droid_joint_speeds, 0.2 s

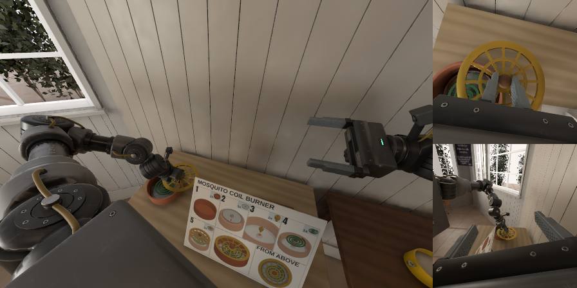R joints 67 27 -38 108 -54 27 -119, 463 9 488, -23 97 -7, 92 24 30, 110. L joints 76 85 -107 134 -40 -48 -50, 401 460 119, 55 11 -83, 20 -98 0, 25. Torso joints 787. Camera 121 48 693, 64 43 -64, 56 -83 0

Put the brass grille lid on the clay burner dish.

[0.00, 0.00, 0.00, 0.00, 0.00, 0.00, 0.00, 0.00, -0.12, 0.36, -0.02, 0.11, 0.01, -0.19, 0.33, 1.00, 0.000]
